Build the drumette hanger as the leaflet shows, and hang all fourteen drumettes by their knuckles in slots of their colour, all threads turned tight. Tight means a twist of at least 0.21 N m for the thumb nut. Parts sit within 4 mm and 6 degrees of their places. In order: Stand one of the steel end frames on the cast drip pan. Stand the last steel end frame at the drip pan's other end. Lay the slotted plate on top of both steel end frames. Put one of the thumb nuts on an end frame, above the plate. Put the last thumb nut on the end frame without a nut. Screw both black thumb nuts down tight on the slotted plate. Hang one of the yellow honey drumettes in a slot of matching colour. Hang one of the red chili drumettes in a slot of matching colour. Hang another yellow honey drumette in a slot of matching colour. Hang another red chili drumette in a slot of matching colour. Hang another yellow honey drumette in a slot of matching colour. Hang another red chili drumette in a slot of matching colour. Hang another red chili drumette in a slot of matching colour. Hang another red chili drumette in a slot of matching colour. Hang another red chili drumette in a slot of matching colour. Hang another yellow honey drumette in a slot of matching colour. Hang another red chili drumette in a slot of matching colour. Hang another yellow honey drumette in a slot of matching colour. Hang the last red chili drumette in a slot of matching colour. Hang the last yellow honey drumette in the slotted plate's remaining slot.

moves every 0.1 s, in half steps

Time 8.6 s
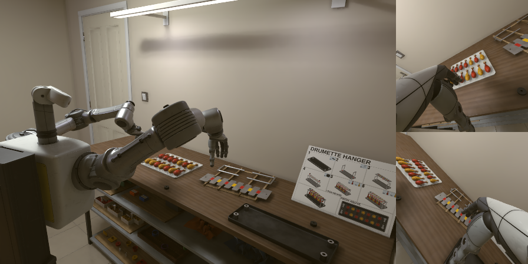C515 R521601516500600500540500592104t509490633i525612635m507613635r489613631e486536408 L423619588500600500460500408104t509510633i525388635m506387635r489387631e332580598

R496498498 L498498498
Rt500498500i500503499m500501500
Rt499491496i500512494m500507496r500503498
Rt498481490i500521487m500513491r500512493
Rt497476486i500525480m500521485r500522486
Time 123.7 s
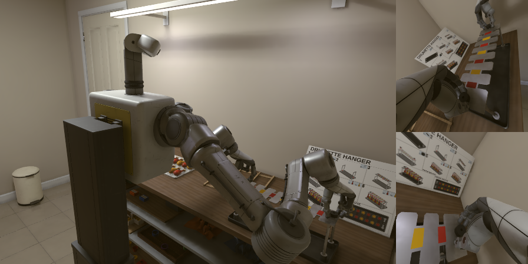C515 R623625450499600499597501523035t514525634i526576635m507576635r489544571e546591374 L553624511500600501400500492020t516468634i525431635m507432635r489455562e477564583

R496494498504384500500 L494498503498610500500t500491498i500504499m500502499r499499499
R500494498504390500500e515412468 L496498500498604502500t500490498i500505499m500503499
R502496498502398500500 L498500500498598502500t500490498i499506499r500499499
R500496498502410500500 L498498500496586500500t500490498
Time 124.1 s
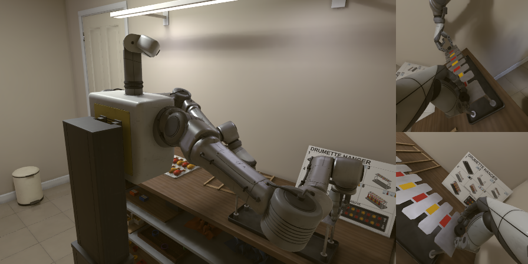C515 R623625450499600498553502585035t514525634i526576635m507576635r489544571e548574367 L553624511499600502421498562020t516467634i526430635m507432634r489454561e476547588

R498494498504424500500 L498496502496572500500t500490498
R496494500504432500500 L498498500498564500500t500490497e522496476
R496494500502430500500 L498498498500564500500t500491497e507580493
R496494502500414500500 L496500500500582502500t500491497e510620483
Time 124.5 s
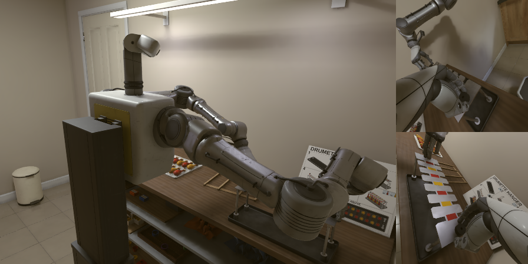C515 R623625450501600500496500600035t514525634i526576635m507576635r489544571e555570372 L553624511501600501466499594020t516467634i525430636m507432635r489454560e479543584

R498494504500396502500t500502500i500499500m500499500 L494498503500600502500t500493499i500505499
R498496502500384502500t501505500i500496500m500496500 L496498498498610502500t500498500i500502500m500501500
R498496498500390502500i500496500 L498498496498606502500t500501500i500499500m500499500e563528400
R498496498500428502500t501504500i500496500m500496500 L496498496500570502500
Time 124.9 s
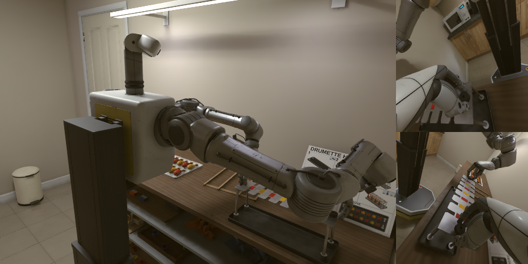C515 R623625450500600501429500570027t515529634i526573635m507572635r489544571e568571388 L554624511501600499537500593022t516468634i526428636m507431635r489454560e487557571

Rt501504500i500496500m500496500 Lt500501500m500499500
R492494501498494500500i500501500m500496500 Lt500501500i499500500m500498500
R492492501498506498500t500501500i500499500m499500500 L492498501502492500500t500503500i500497500m500496500
R496496498498546498500t500505498i499498499m500499499r500500498 L496498500502456500500t499506500i500495500m500494500r500501503
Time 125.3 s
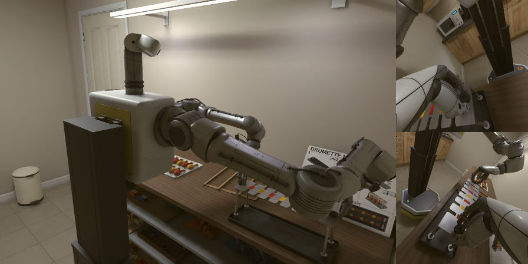C515 R623624450500600500428500569023t515531634i526572635m506569635r489544571e570571391 L553624511500600501537499593027t515470634i525427636m507428635r489454560e489556568

R498500498500590500500t500506498i499497499r500500497 L498500500500416500500r500502506e458488568
R496498496500610500500t500504499r500500497 L496498500500396500500i500498499r500503507
R494496497502612500500t500505499i500497500r500500497e434496420 L494496501500394498500r500502507e458442562
R496496498502600498500t500506498i500496499m500498499r500500497 L494496499498406496500e477414536
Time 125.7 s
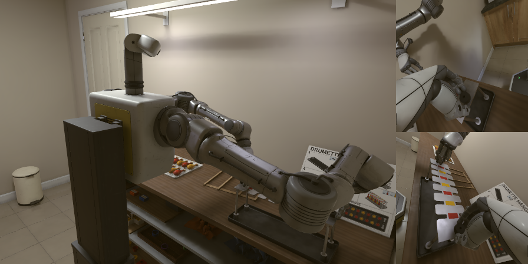C515 R623624450499600499495501600021t516533633i525571635m507569634r490544567e559569375 L553624511499600502468498595035t514475634i525424635m507424635r489457569e480549582

R498498498502584498500t500507498r500500497 L496496498498420496500r500500503e488424517
R498498500500576498500t500507498i499495499m500497499r500500497e462494463 L496498498498430498500e484484520
R496498502500580498500t500508498i499494499m500496499r500501497e462536477 L494500497498426498500
R496498502502586498500t500508498r500501497e461566488 L494500499498418498500
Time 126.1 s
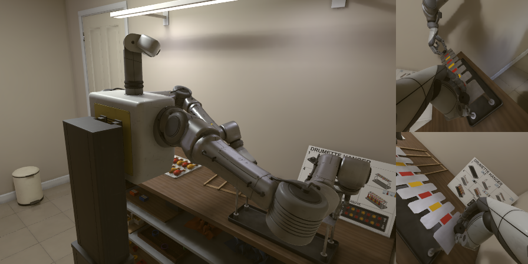C515 R623624450499600499549502587020t516533633i525570635m507568634r489544563e550570367 L553624511499600501424498565035t514475634i525423635m507424635r489457571e476544587

R496496502502594498500t500509498e466578501 L496496498500410496500
R496498500500606498500t500509498i499496499m499498500r500501498 L498498498500400496500
R498498502500614498500t500506499i500497500m500499500r500501499 L500498498500390496500t500497500i500501500m500502500
R498498502500618496500t500502500i500499500m500499500r500500501 L502498498502388498500t501495500i500505500m500504500
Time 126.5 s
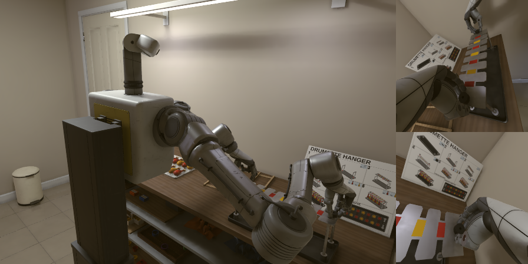C515 R622624450499600500595501530020t516532634i526570635m507568634r489545561e545585370 L552624511499600499400499499033t515474634i525424635m507425635r489457571e475563586

R498498502500604496500t500500499i500501500m501501500 L500498498502400498500i500508500
R498498502500564498500 L498498498502440498500t501496500i500504500m500504500
Rt500500499i500502500m500502500 Lt501496500i500504500m500504500
Ri500502500m500502500 Lt500501500i500500501m500501500
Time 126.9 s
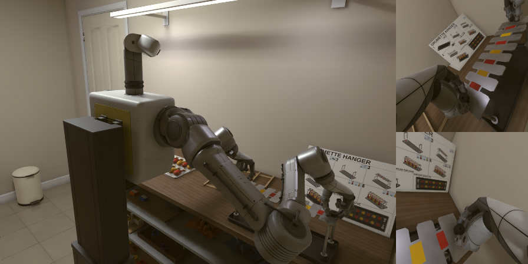C515 R623624450500600501600500492024t515530633i526571635m507569634r490545562e549594379 L553624511500600500407500464023t515469634i526430635m507430635r489457571e480570577

R496496500498486500500t499497500i500504500m500504500 L496498500502512500500t500497499i500501500
R498498500498444500500t499497500m500504500 L498498500502552500500t500492498i500503499m500502499r500499497e483472534
R498498500500406500500t499497500 L498498500500590500500t501488497i499506498m500505498r500500497
R496496498502386500500t500499500i500501500 L496498502500608500500t501489498r500500497e465442557
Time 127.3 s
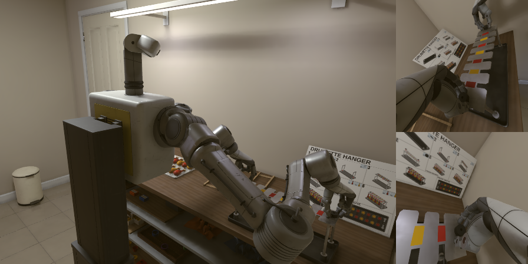C515 R623625450499600499596501527030t515527633i526575635m507573634r490545562e547588372 L553624511499600501400499496021t516468634i526432635m507430635r489456569e477565583

R496494498502386500500i500501500m500502500r500499504e498414456 L496498502498610500500t501490498r500500497
R500496498502392500500t500499501i500501500r500499506 L498498502498604500500t500490498r500500497
R502498500504400500500m500502501r500499506 L498498502498596500500t500491497r500500497
R500496500504412500500r500500505e538454517 L500496504498584500500t500491497r500499497
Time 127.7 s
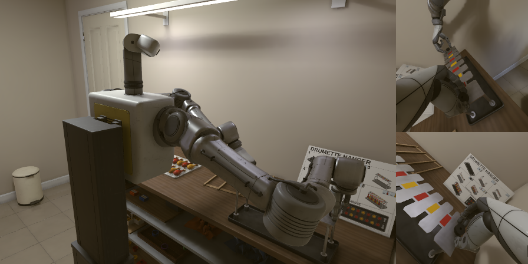C515 R623625450500600499543501590034t514526634i526576635m507575635r490544569e549570367 L552624511500600502429499570020t516467634i525432635m507430634r489456565e475547588

R498494500504422500500r500500503 L502496504498572500500t500491497r500499497e527436469
R496494498502428502500m500501500 L502496500498566500500t500491498r500499497e516520482
R496496500500422502500 L498498498498574500500t500491498r500499498e509596487
R496494504500404500500 L496498500500592502500t500491498
